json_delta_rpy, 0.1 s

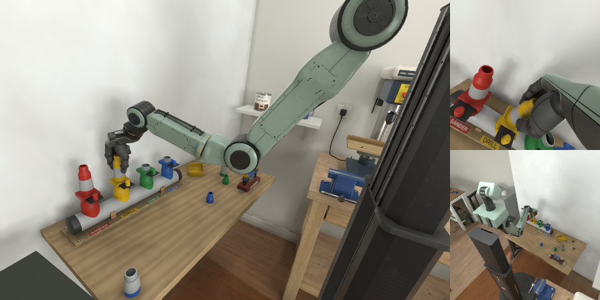R 748 86 202, 2 1 -100, 98 -18 2, 28, tips 19 32 148, 30 80 150, 9 78 149, -13 51 68. Base. Camera 120 588 610, 35 -85 -38, -90 -41 10

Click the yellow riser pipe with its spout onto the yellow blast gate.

{"arm": {"position": {"x": -1.1, "y": -0.2, "z": -5.6}, "rotation": {"roll": 0.0, "pitch": 0.2, "yaw": 0.0}, "grip": 0.11}}
